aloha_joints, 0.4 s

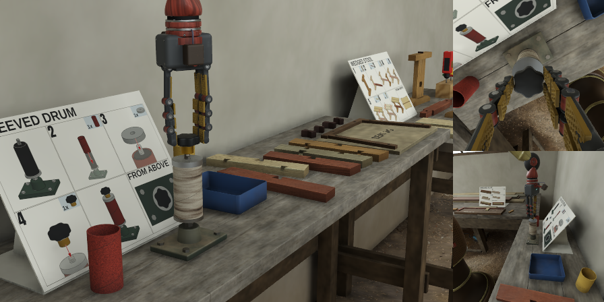R joints -25 32 26 72 0 50 -135, 644 290 223, 0 0 -100, -33 -94 0, 44. Torso joints 311. Camera -155 1088 475, 64 -73 -25, -75 -66 -1
[-0.442, 0.551, 0.452, 1.263, -0.004, 0.870, -2.361, 0.34, 0.311]

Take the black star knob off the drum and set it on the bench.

[-0.442, 0.545, 0.450, 1.265, -0.004, 0.877, -2.388, 0.24, 0.311]
